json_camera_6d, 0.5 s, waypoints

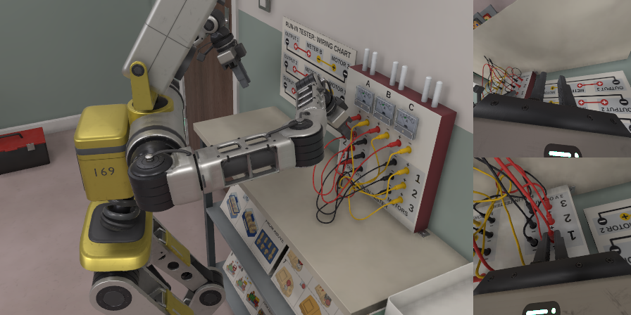R 307 -68 1317, 59 51 63, -42 -47 78, 10. L 27 -237 1467, 47 79 38, 18 -51 84, 23. Base. Camera 798, -1 -85 -52
{"right": {"position": [0.307, -0.068, 1.317], "rotation": [-0.693, 0.718, 0.058, -0.420, -0.468, 0.777], "gripper": 0.010}, "left": {"position": [0.027, -0.237, 1.467], "rotation": [-0.864, 0.327, 0.383, 0.179, -0.512, 0.840], "gripper": 0.023}, "base": [0.000, 0.000, 0.000]}

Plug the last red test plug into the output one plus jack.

{"right": {"position": [0.317, -0.069, 1.320], "rotation": [-0.683, 0.727, 0.069, -0.419, -0.468, 0.778], "gripper": 0.000}, "left": {"position": [0.028, -0.236, 1.468], "rotation": [-0.864, 0.327, 0.382, 0.179, -0.510, 0.841], "gripper": 0.023}, "base": [0.000, 0.000, 0.000]}
